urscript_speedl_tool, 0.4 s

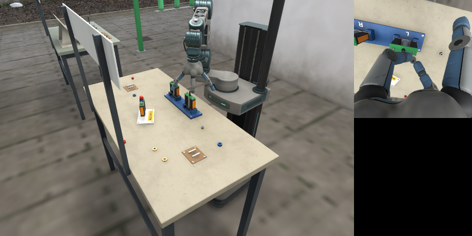R 70 571 1065, 0 100 0, -5 0 -100, 10, tips 0 -15 157, 107 0 151, 0 15 157, -107 0 151. Base. Camera 732, -1 58 81, 100 2 0

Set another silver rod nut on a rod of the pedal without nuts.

speedl(in_tool([-0.001, -0.002, 0.068, 0.00, 0.00, 0.00]), a=5)
rq_move(255)
set_thumb([0.000, 0.000, 0.000])
set_index([0.000, 0.000, 0.000])
set_middle([0.000, 0.000, 0.000])
set_ring([0.000, 0.000, 0.000])
set_base([0.000, 0.000, 0.000])
